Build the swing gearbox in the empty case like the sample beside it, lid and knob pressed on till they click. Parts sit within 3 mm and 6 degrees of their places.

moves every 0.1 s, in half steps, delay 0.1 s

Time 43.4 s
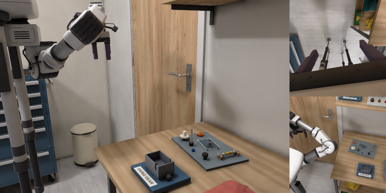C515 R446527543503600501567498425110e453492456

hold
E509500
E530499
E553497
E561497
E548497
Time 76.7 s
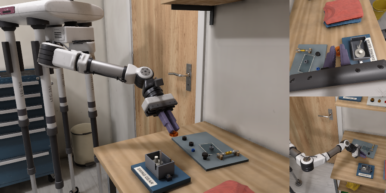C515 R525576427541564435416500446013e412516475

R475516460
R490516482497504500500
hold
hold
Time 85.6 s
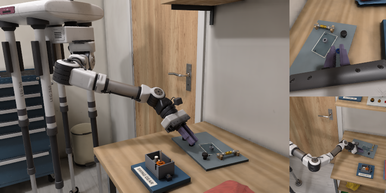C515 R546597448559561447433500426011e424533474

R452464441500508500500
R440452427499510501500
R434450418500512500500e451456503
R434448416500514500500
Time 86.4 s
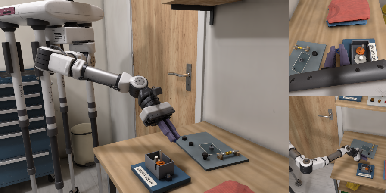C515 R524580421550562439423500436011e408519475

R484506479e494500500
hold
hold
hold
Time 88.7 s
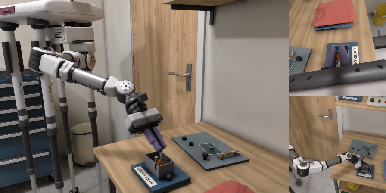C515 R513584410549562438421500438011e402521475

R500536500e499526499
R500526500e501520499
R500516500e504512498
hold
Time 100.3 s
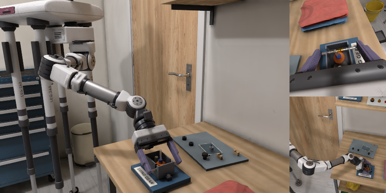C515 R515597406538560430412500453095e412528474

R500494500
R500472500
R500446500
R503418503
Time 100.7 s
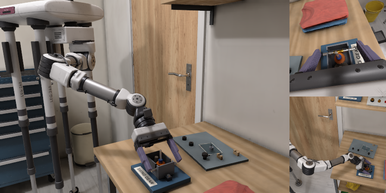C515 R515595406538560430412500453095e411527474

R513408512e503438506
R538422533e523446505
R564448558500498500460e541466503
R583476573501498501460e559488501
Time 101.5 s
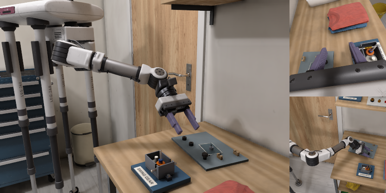C515 R538575427539561431413500451055e425515475

R587510577501498501500
R581528571
R571548562500498500500
R552572547500498500500
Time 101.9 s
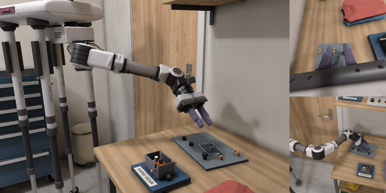C515 R555579442539562432413500450029e441518478

R533584529e541546512
R517578514e530540509
R507560507
R501532501
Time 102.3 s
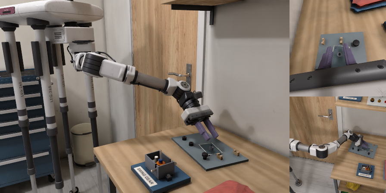C515 R561594448540561432414500450029e451527480

R500512500
hold
hold
R501512499
R501522499
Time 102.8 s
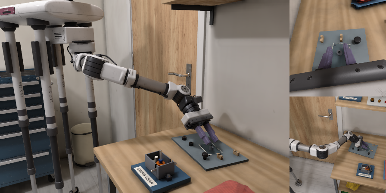C515 R561597448540561432414500450029e452530481

R501528499
R500522500
R500514500
hold
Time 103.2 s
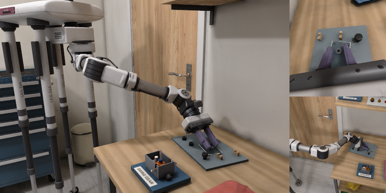C515 R562602448540561432414500450029e453532481

hold
R500500500500500500479
hold
hold
hold
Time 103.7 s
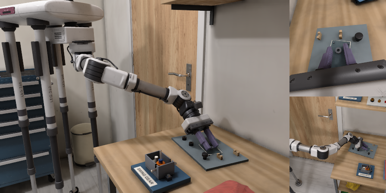C515 R562602448540561432414500450025e453533481

hold
hold
R500498500
R500492500
R499482499
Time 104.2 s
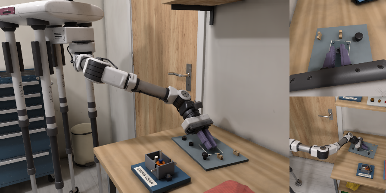C515 R562602448540561432414500449014e453533481

R499470499
R500462500
R501472501
hold
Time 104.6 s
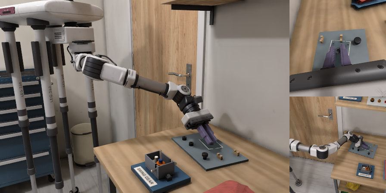C515 R561597447540561432414500450014e452530481

hold
hold
R481492488500496500500
R460482473500492500500
R435470455500488500500e421462475
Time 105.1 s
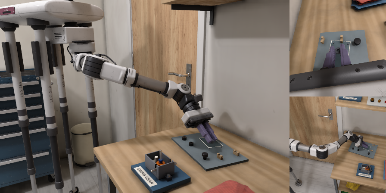C515 R561595447540561432414500449014e450529480

R425464448500484500500
R416460443500484500500
R416460443500484500500
R416462443500484500500
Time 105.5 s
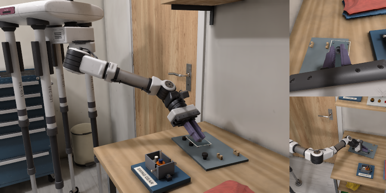C515 R546588437547561436420500441014e432521475

R418460442500482500500e407452503
R418460442500484500500
R421464444500484500500
R438484458500488500500
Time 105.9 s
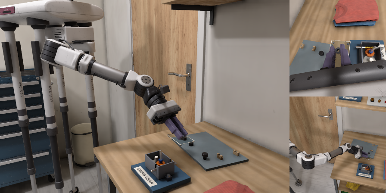C515 R530580425554561442427500431014e413513475

R458500471500492500500
R483508486
hold
hold
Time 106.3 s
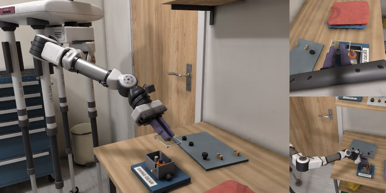C515 R520578418558561446432500427014e405510477

hold
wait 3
R485502486
R472504471
R465504461e486486506
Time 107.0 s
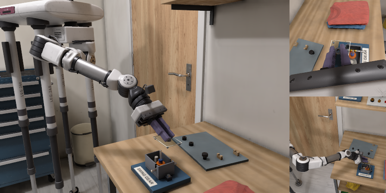C515 R520578418558561446432500427014e405510477

R469502466e493486504
R481504476e494492503
R491508492e497502500
R500508500e499506499
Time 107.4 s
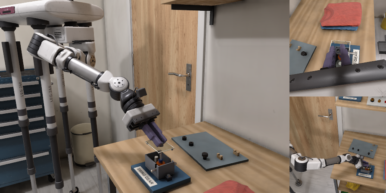C515 R514579411558561446432500427014e403508478

R501508501e499508499
R500510500e500510497
R500514500e500512497
Re499508499
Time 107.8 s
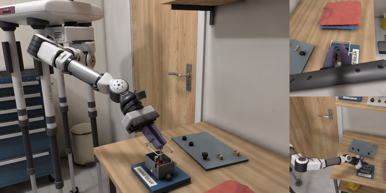C515 R514581410558561446432500427014e403510477

R500504500
hold
hold
hold
R500512500500498500500
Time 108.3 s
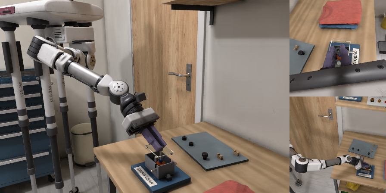C515 R514582410558561446432500427014e402511477

R501524501
R501528501
R500522500
R499516499
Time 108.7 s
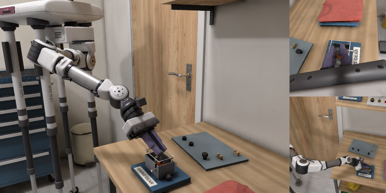C515 R514587411558561446432500426014e402514476

R500514500
hold
hold
hold
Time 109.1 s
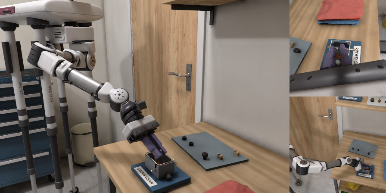C515 R514589411558561446432500426014e402517476

R500506500
R500512500
R500514500
R499520499501500501500
hold
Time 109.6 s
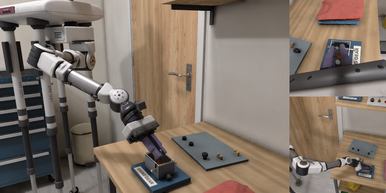C515 R514589411559560446432500426014e402518476

R499520499
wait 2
R499508499
R499498499
hold
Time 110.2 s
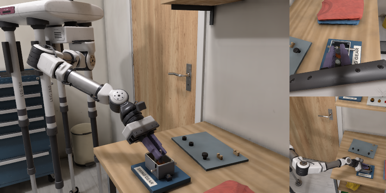C515 R514589411559560446432500426014e402519476

R499496499
hold
hold
R500500500500500500500
hold
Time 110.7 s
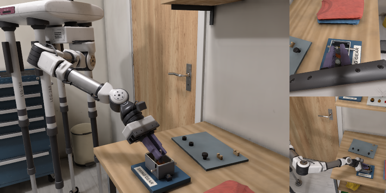C515 R514590411558561447433500426014e402517476

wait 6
R500500500500500500510
R500500500500500500509
hold
hold
R500494500
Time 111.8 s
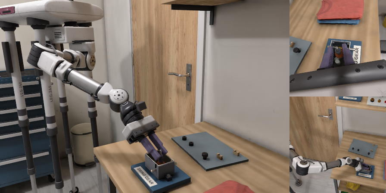C515 R514589411558561447433500426024e402517476

R500472500
R507452504500500500510
R532446519
R559458536e540476499
